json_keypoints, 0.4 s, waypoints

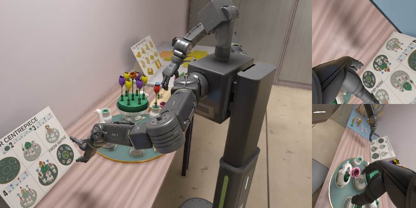R 318 -19 278, 3 -14 -99, 14 98 -14, 63, tips 13 1 104, 19 77 105, 5 78 105, -8 34 56, -18 33 50. L 358 543 165, 96 17 -21, 21 3 98, 81, tips 13 12 103, 17 -91 104, 4 -92 105, -11 -92 102, -23 -90 84. Base. Camera -456 1015 864, 57 -67 -48, -75 -66 3
{"right": {"points": [314.7, -1.8, 396.4, 312.0, -59.9, 283.5, 323.6, 21.9, 271.9], "thumb": [13.0, 1.3, 104.2], "index": [19.4, 77.1, 105.3], "middle": [5.3, 77.5, 105.2], "ring": [-8.3, 33.8, 55.6], "little": [-17.9, 32.9, 50.2]}, "left": {"points": [242.9, 523.0, 191.2, 369.0, 545.0, 214.6, 347.7, 541.6, 116.4], "thumb": [12.7, 12.1, 102.7], "index": [17.4, -90.8, 103.6], "middle": [3.5, -91.7, 104.6], "ring": [-10.5, -92.1, 101.5], "little": [-23.3, -89.8, 84.5]}, "base": [0.0, 0.0, 0.000]}

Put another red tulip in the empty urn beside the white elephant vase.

{"right": {"points": [352.5, -101.0, 412.5, 349.7, -159.7, 299.9, 361.1, -78.0, 287.9], "thumb": [13.2, 1.8, 104.1], "index": [19.4, 77.7, 105.1], "middle": [5.2, 77.0, 105.1], "ring": [-8.3, 33.9, 55.8], "little": [-17.7, 32.9, 50.3]}, "left": {"points": [243.2, 522.5, 191.3, 369.3, 544.5, 214.6, 347.9, 541.3, 116.4], "thumb": [12.8, 12.2, 102.8], "index": [17.4, -90.8, 103.7], "middle": [3.6, -91.0, 104.5], "ring": [-10.5, -92.2, 101.5], "little": [-23.4, -89.7, 84.6]}, "base": [0.1, 0.2, -0.001]}
